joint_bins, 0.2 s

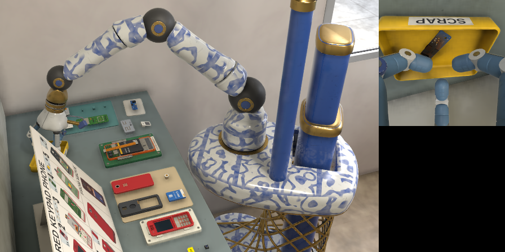R joints -2 45 19 79 -8 41 -55, 651 183 40, 23 20 -95, 24 94 25, 27, tips 0 -21 132, 19 11 132, -19 11 133. Torso joints 449. Base. Camera -25 1240 1000, 17 -79 -59, -98 -21 0

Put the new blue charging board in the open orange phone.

133 119 124 138 134 131 139 38 128 128 128 128 128 128 129 127 128 128 128 128 128
